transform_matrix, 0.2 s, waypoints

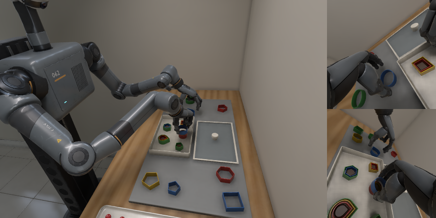R 557 92 67, 0 0 -100, 49 87 -1, 44, tips 17 14 123, 26 74 124, 6 75 125, -13 42 57. L 571 285 63, 0 0 -100, -100 -9 0, 73, tips 17 -2 124, 28 -91 125, 6 -91 124, -13 -40 66. Base. Camera 671 -593 606, -23 82 -53, 97 22 -9
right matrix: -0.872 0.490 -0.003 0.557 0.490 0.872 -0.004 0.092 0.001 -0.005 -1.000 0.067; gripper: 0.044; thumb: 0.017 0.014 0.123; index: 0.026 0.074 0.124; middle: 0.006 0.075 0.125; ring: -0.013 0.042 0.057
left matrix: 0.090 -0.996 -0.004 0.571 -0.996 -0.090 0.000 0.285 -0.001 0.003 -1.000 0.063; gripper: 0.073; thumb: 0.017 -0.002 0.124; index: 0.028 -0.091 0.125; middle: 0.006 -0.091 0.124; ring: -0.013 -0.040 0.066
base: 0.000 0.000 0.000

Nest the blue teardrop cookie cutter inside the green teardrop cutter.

right matrix: -0.876 0.482 -0.003 0.558 0.482 0.876 -0.004 0.092 0.001 -0.005 -1.000 0.066; gripper: 0.029; thumb: 0.018 0.027 0.122; index: 0.025 0.068 0.123; middle: 0.006 0.069 0.123; ring: -0.013 0.041 0.057
left matrix: 0.090 -0.996 -0.004 0.571 -0.996 -0.090 0.001 0.284 -0.001 0.004 -1.000 0.061; gripper: 0.067; thumb: 0.017 -0.006 0.124; index: 0.028 -0.087 0.125; middle: 0.006 -0.086 0.124; ring: -0.013 -0.041 0.066
